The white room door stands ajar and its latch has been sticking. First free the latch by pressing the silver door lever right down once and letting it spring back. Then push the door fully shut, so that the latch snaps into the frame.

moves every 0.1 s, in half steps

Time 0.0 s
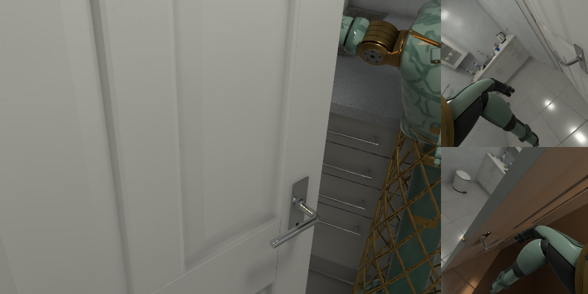C537 R530649519500600500455500411081t513490603i518589604m503590605e536644579 L600663468500600500545500589080t513510603i518411604m503411605e667613483

R504500501t500501500i500499500m500499500 L504500501
R517508499503500500500t500505501i500495501m500495500
R537524496507500498500t500504501i500494501
R559540489511500497500t500507501i500493501m500495500
R577552484514500497500i500496500m500495500
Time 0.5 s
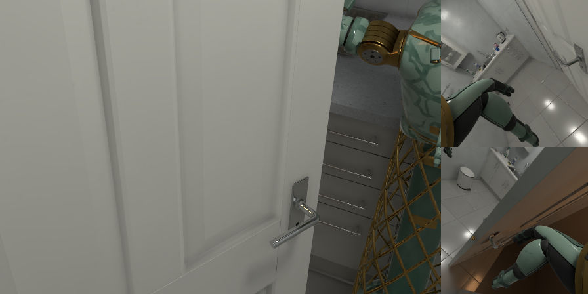C537 R539655517501600506455506411074t513496605i518581606m503584605e536644578 L600663469500600500545500589080t513510603i518411604m503411605e667613483

R583558481515502495500t500502500i500499500m500499500
R584562476517502494500t500509501i500495501m500497500
R581564471518504495500t500499500i500499500m500499500
R578564465518506495500t500506501i500495500m500497500
R570564456517510496500t500498499i500503499m500499500
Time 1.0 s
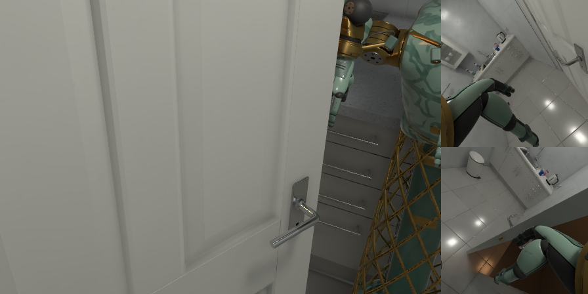C537 R558671511505598521452521415066t513500605i518577606m503581605e537634568 L600663468500600500545500589080t513510603i518411604m503411605e667613483

R564564445517514499500t500505500i500499500m500498500e519458396
R548560433514520502500t500497499i500503500m500499500
R526554418509526505500m500501500
R503544414505530510500m500501500
R484532417501532514500
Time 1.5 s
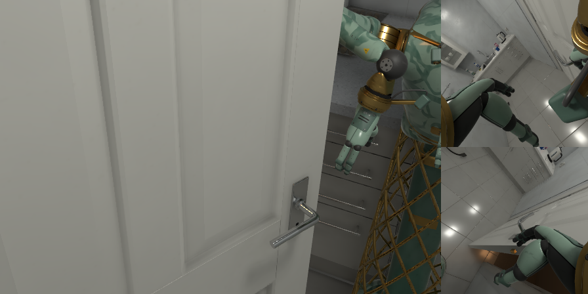C537 R567687490507594532433528432068t513499604i518580606m503580605e546626539 L600663468500600500545500589080t513510603i518411604m503411605e667613483

R467524424495532517500e534514431
R459518430491530519500e529520442
R453512436490530520500e529522448
R452510440490530520500e529524451
R452510443487530520500
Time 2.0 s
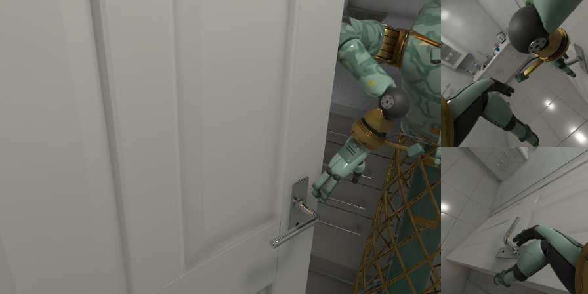C537 R555691471499597526413512453068t513499604i518580606m503580605e554631524 L600663468500600500545500589080t513510603i518411604m503411605e667613483

R452510446487528520500
R452508448488528522500
R454508450487528523500
R461508459487524520500
R469506472489518515500
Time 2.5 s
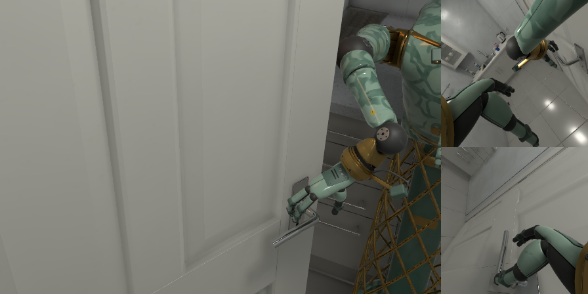C537 R543694458487598517404491475068t513499604i518580606m503580605e564639512 L600663468500600500545500589080t513510603i518411604m503411605e667613483

R482502487493510510500
R494500497
hold
hold
hold
hold
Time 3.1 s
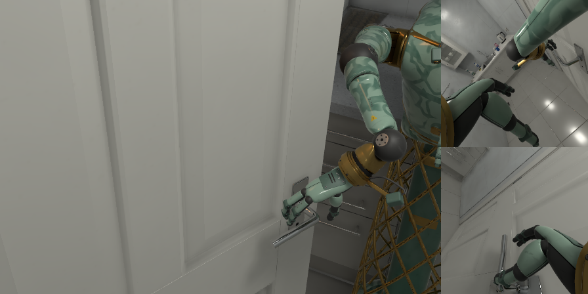C537 R541694456484597516403488478068t513499604i518580606m503580605e566642510 L600663468500600500545500589080t513510603i518411604m503411605e667613483

hold
R502500507
hold
hold
R502502507
R502516507
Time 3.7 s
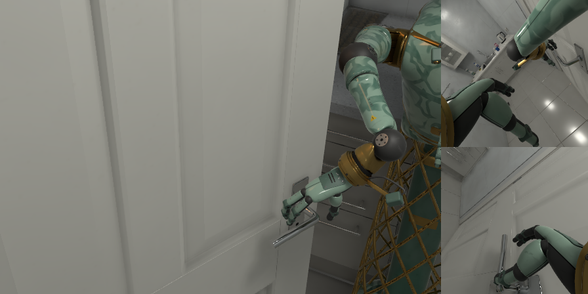C537 R541694456484597516403488478068t513499604i518580606m503580605e566641511 L600663468500600500545500589080t513510603i518411604m503411605e667613483

R502534504
R502544504503500497500
R500546503505500494500
R502546504507500490500
R505552510509500487500
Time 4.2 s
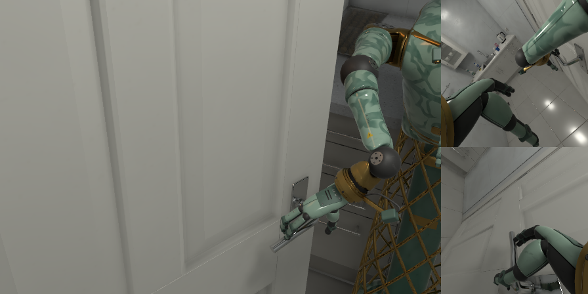C537 R541705456488597519403492478070t513499604i517582605m503581605e567648508 L601663469500600500545500589080t513510603i518411604m503411605e667613483

R508552512511500485500i501497500
R512550514509500484500m500498500
R516544518506500487500i500495501
R518534519505500491500i500494501e493522502
R513522515i499493501m502495501
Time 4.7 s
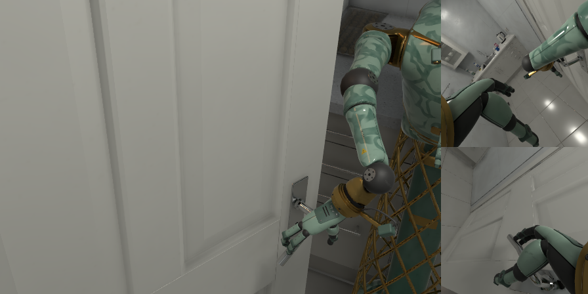C537 R544714458495597525403501477072t513499604i519584604m502584604e567655507 L600663468500600500545500589080t513510603i518411604m503411605e667613483

Ri498492502
Ri498491502m503493501
Ri498490502
R506508511i497489502m503492501
R502500507501502496500i497489502m504491501
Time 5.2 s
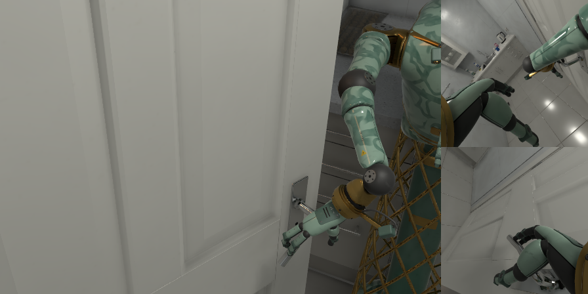C537 R544715458495597525403501477072t513499604i519584605m502583605e567655508 L600663468500600500545500589080t513510603i518411604m503411605e667613483

R497492503500502497500i497488502
R497482500497500500500i497489501m503492500
R497474500496500504500m503493500 L503500503
R499468501492500509500i497491500
R502460504491502510500
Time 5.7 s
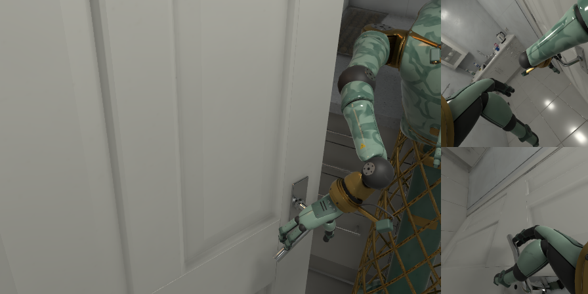C537 R540709456490597521403495477068t513499604i518579606m504579606e566651508 L600663468500600500545500589080t513510603i518411604m503411605e667613483

R506450505492504512500i497492500
R506444508494510513500i498494501
R494446516495520514500m500497500
R476454524498526514500i500500501m500502500
R466472528499524510500i501506499m499505500
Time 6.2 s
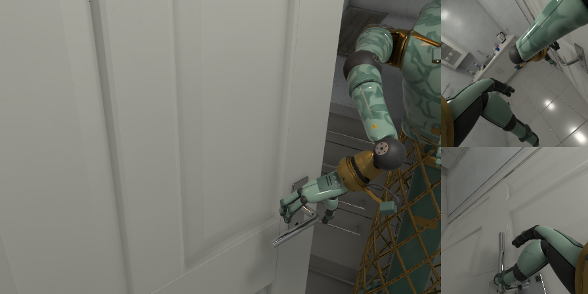C537 R538695458480596518402481491062t513499604i516573606m505575606e568645509 L601663468500600500545500589080t513510603i518411604m503411605e667613483

R463488534500520508500i502507499m499505500
R465496538499514504500m498503500
R468498541499508501500
R461500548500508500500m498504500e461492524
R450498557499508499500m498504499e453494530
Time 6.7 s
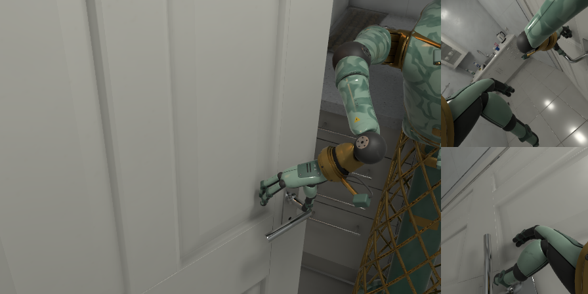C537 R529693466479596520403478502067t513499604i518580605m505577606e561641513 L601663468500600500545500589080t513510603i518411604m503411605e667613483

R442498563497508497500m498504499
R435498565497508497500m497505499
R435498560499508499500m497506500
R439500552500508500500
R443500545500506500500m500502500
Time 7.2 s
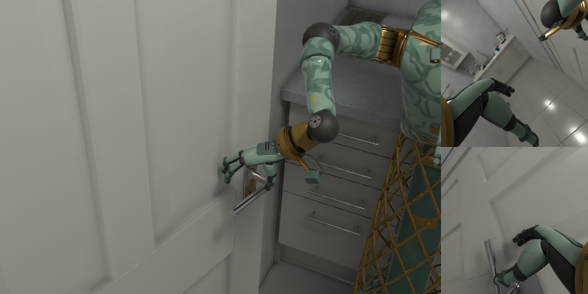C537 R513693480482596519402480509069t513499604i518580605m502582605e549638525 L600663469500600500545500589080t513510603i518411604m503411605e667613483

R447498541500504500500m501498500
R449498538500504500500e477514522 L506500500
R452498535500504500500m501498500
R455498535500504500500
R458498532
